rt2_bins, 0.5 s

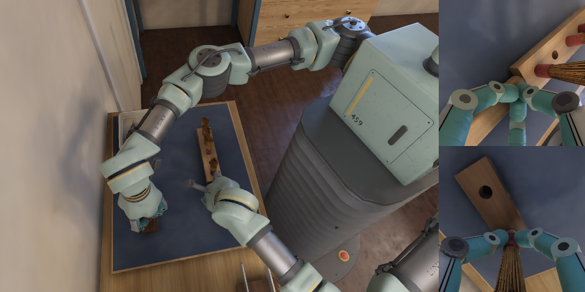R 641 -105 59, 0 0 -100, -29 96 0, 11, tips 0 -13 146, 10 6 146, -13 7 146. L 448 -104 39, -15 -57 -81, -23 -78 59, 3, tips 0 13 148, 7 4 141, -7 4 141. Base. Camera 627 188 756, -29 -48 -83, -89 45 5

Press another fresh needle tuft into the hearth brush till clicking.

0 93 61 149 129 129 126 255 128 128 128 128 129 129 128 128 128 128 128 128 128 128 128 254 128 128 128 128 128 128 128 128 128 128 128 128
